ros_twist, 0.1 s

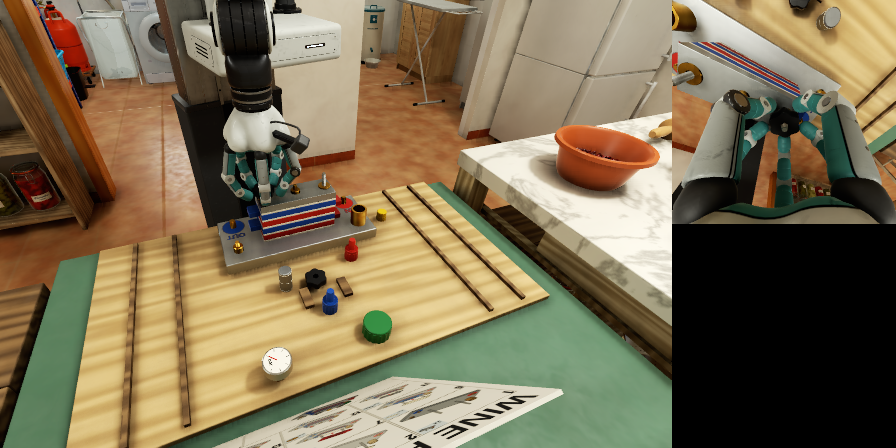R 428 -157 141, 0 0 -100, -64 -77 0, 42, tips 0 -29 147, 29 -9 147, 17 23 147, -17 24 147, -28 -9 146. Base. Camera 914 -370 481, -61 48 -63, 60 80 3

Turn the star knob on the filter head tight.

twist: {linear: {x: 0.000, y: -0.002, z: 0.004}, angular: {x: 0.00, y: 0.00, z: 2.02}}
gripper: {position: 0.042}
thumb: {thumb_x: 0.000, thumb_y: 0.000, thumb_z: 0.000}
index: {index_x: 0.000, index_y: 0.000, index_z: 0.000}
middle: {middle_x: 0.000, middle_y: 0.000, middle_z: 0.000}
ring: {ring_x: 0.000, ring_y: 0.000, ring_z: 0.000}
little: {little_x: 0.000, little_y: 0.000, little_z: 0.000}
cmd_vel: {linear: {x: 0.000, y: 0.000}, angular: {z: 0.00}}
